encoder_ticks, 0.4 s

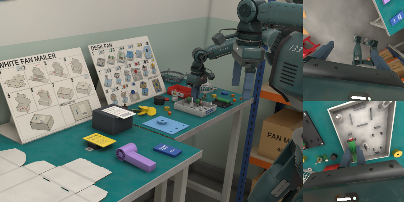R joints 108 96 -130 98 -95 69 42, 313 -544 38, -1 0 -100, 63 77 -1, 17. L joints -18 125 42 122 -51 88 -130, 329 256 345, 0 0 -100, 0 -100 0, 110. Torso joints 401. Base. Camera 638 1371 679, -6 -94 -33, -100 4 8
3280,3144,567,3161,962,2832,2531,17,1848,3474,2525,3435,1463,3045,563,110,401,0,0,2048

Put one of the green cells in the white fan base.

3172,3128,642,3153,976,2799,2533,0,1848,3474,2526,3434,1464,3046,563,110,400,0,0,2048
